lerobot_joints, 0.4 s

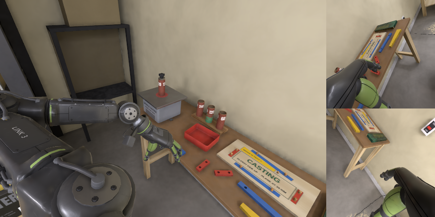R joints 86 122 -96 129 104 -48 -32, 261 -417 968, 1 -1 -100, 86 50 1, 96, tips 15 -12 123, 24 105 124, 6 106 125, -10 40 66, -21 39 60. L joints 75 123 -90 129 109 -42 -35, 257 423 968, 1 0 -100, -87 50 -1, 96, tips 15 12 123, 24 -105 124, 6 -106 125, -10 -40 66, -21 -39 60. Torso joints 440. Base. Head 60 32. Camera 63 80 1431, 42 73 -53, 87 -50 0
{"right_j1.pos": 86.3, "right_j2.pos": 122.2, "right_j3.pos": -95.9, "right_j4.pos": 129.0, "right_j5.pos": 103.9, "right_j6.pos": -48.1, "right_j7.pos": -31.6, "right_grip.pos": 100, "right_thumb_x.pos": 15.1, "right_thumb_y.pos": -12.3, "right_thumb_z.pos": 123.0, "right_index_x.pos": 23.9, "right_index_y.pos": 105.4, "right_index_z.pos": 124.4, "right_middle_x.pos": 6.1, "right_middle_y.pos": 106.3, "right_middle_z.pos": 125.3, "right_ring_x.pos": -10.2, "right_ring_y.pos": 40.2, "right_ring_z.pos": 66.0, "right_little_x.pos": -21.4, "right_little_y.pos": 39.3, "right_little_z.pos": 59.7, "left_j1.pos": 75.4, "left_j2.pos": 122.8, "left_j3.pos": -90.1, "left_j4.pos": 128.7, "left_j5.pos": 109.4, "left_j6.pos": -42.2, "left_j7.pos": -35.5, "left_grip.pos": 100, "left_thumb_x.pos": 15.1, "left_thumb_y.pos": 12.3, "left_thumb_z.pos": 123.0, "left_index_x.pos": 23.9, "left_index_y.pos": -105.4, "left_index_z.pos": 124.3, "left_middle_x.pos": 5.9, "left_middle_y.pos": -106.2, "left_middle_z.pos": 125.3, "left_ring_x.pos": -10.2, "left_ring_y.pos": -40.1, "left_ring_z.pos": 66.0, "left_little_x.pos": -21.3, "left_little_y.pos": -39.4, "left_little_z.pos": 60.0, "t1.pos": 439.6, "forward.pos": 0.0, "left.pos": 0.0, "turn_left.pos": 0.0, "pan.pos": 60.1, "tilt.pos": 32.1}

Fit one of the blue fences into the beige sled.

{"right_j1.pos": 86.3, "right_j2.pos": 122.2, "right_j3.pos": -96.0, "right_j4.pos": 128.8, "right_j5.pos": 104.1, "right_j6.pos": -48.1, "right_j7.pos": -31.8, "right_grip.pos": 100, "right_thumb_x.pos": 14.9, "right_thumb_y.pos": -12.0, "right_thumb_z.pos": 123.1, "right_index_x.pos": 23.5, "right_index_y.pos": 105.5, "right_index_z.pos": 124.3, "right_middle_x.pos": 5.5, "right_middle_y.pos": 106.3, "right_middle_z.pos": 125.3, "right_ring_x.pos": -10.4, "right_ring_y.pos": 40.6, "right_ring_z.pos": 66.3, "right_little_x.pos": -20.7, "right_little_y.pos": 38.8, "right_little_z.pos": 60.4, "left_j1.pos": 75.4, "left_j2.pos": 122.8, "left_j3.pos": -90.0, "left_j4.pos": 128.8, "left_j5.pos": 109.3, "left_j6.pos": -42.2, "left_j7.pos": -35.3, "left_grip.pos": 100, "left_thumb_x.pos": 15.0, "left_thumb_y.pos": 11.9, "left_thumb_z.pos": 123.1, "left_index_x.pos": 23.6, "left_index_y.pos": -105.6, "left_index_z.pos": 124.3, "left_middle_x.pos": 5.5, "left_middle_y.pos": -106.2, "left_middle_z.pos": 125.3, "left_ring_x.pos": -10.4, "left_ring_y.pos": -40.6, "left_ring_z.pos": 66.2, "left_little_x.pos": -20.8, "left_little_y.pos": -39.1, "left_little_z.pos": 60.1, "t1.pos": 439.6, "forward.pos": -8.1, "left.pos": 47.8, "turn_left.pos": 0.9, "pan.pos": 60.0, "tilt.pos": 32.1}
